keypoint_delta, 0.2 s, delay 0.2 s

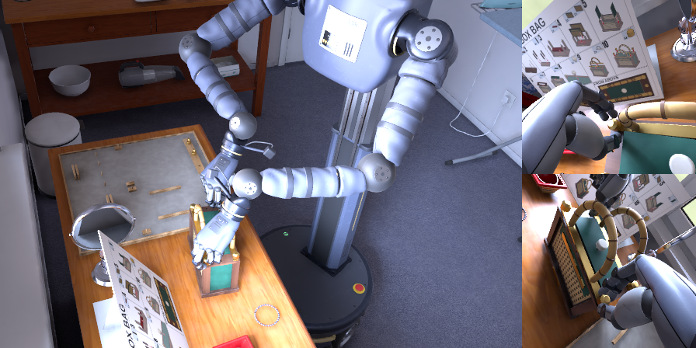R -16 1056 1056, 0 100 0, -57 0 -82, 8, tips 15 35 124, 24 58 125, 6 58 126, -10 43 56, -22 42 51. L -34 1055 860, -1 100 1, 68 0 74, 23, tips 15 -30 124, 24 -65 125, 7 -70 126, -10 -40 63, -22 -40 57. Base. Camera 1202, 6 67 74, 100 -9 0

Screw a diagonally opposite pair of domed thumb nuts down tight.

R500500499496499494505499508t502524490i497487495m499491495r500500500l500500500 L501500499498500495507500499t500500500i500501500m500505499r500500502l500500501
